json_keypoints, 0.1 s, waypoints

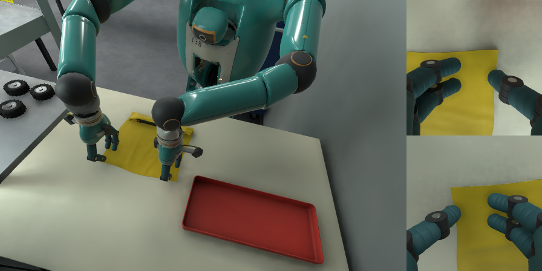R 581 -130 29, 0 0 -100, -98 -18 0, 26, tips 0 -22 145, 12 21 147, -12 21 147. L 542 74 27, 0 0 -100, 98 18 0, 26, tips 0 22 145, 12 -21 147, -12 -21 147. Base. Camera 792 225 552, -61 -18 -77, -40 91 11
{"right": {"points": [581.7, -129.6, 148.8, 604.0, -125.4, 28.8, 558.7, -133.6, 28.9], "thumb": [0.0, -22.2, 145.5], "index": [11.5, 21.1, 146.5], "middle": [-11.5, 20.7, 146.5]}, "left": {"points": [542.3, 73.4, 147.3, 565.1, 78.0, 27.3, 519.6, 69.6, 27.3], "thumb": [0.0, 22.3, 145.4], "index": [11.5, -21.2, 146.6], "middle": [-11.5, -20.8, 146.7]}, "base": [0.0, 0.0, 0.000]}

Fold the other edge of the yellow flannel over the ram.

{"right": {"points": [584.4, -128.7, 135.6, 605.5, -125.3, 15.3, 560.4, -133.5, 15.9], "thumb": [0.0, -22.3, 145.4], "index": [11.5, 21.3, 146.5], "middle": [-11.5, 20.4, 146.5]}, "left": {"points": [544.3, 74.2, 134.2, 566.5, 78.5, 14.1, 521.0, 70.1, 14.3], "thumb": [0.0, 22.4, 145.3], "index": [11.5, -21.3, 146.6], "middle": [-11.5, -20.5, 146.6]}, "base": [-0.3, -0.1, 0.000]}
